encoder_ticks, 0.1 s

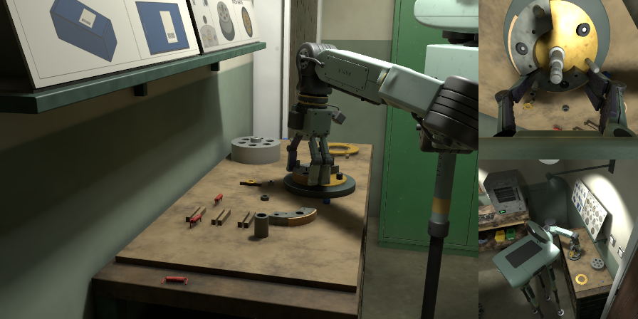R joints -59 103 66 137 69 97 91, 539 -62 909, 10 2 -99, -14 99 0, 97. Torso joints 583. Camera 995 932 1244, -28 -92 -27, -95 30 -1
1375,3221,2794,3601,2835,3146,3084,97,583

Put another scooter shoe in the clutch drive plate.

1375,3221,2795,3601,2835,3146,3084,107,583
